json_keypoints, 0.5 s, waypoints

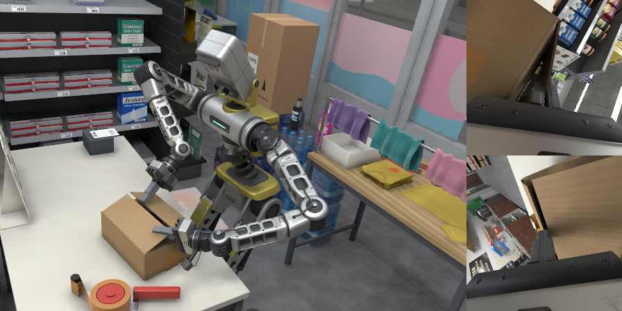R 452 68 155, 79 24 -57, -59 4 -81, 0. L 486 207 131, 49 -86 -17, 35 1 94, 3. Base. Camera 1046 1094 956, -61 -65 -46, -77 63 12
{"right": {"points": [357.5, 39.2, 223.3, 458.1, 67.6, 163.4, 446.3, 68.3, 147.3]}, "left": {"points": [428.3, 309.4, 152.2, 490.5, 206.6, 142.2, 482.5, 206.5, 120.6]}, "base": [0.0, 0.0, 0.000]}

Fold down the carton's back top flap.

{"right": {"points": [365.8, 38.5, 219.9, 466.6, 66.4, 160.2, 454.9, 67.2, 144.0]}, "left": {"points": [428.3, 309.6, 152.6, 486.5, 205.0, 139.8, 479.6, 205.4, 121.1]}, "base": [0.0, 0.0, -0.001]}
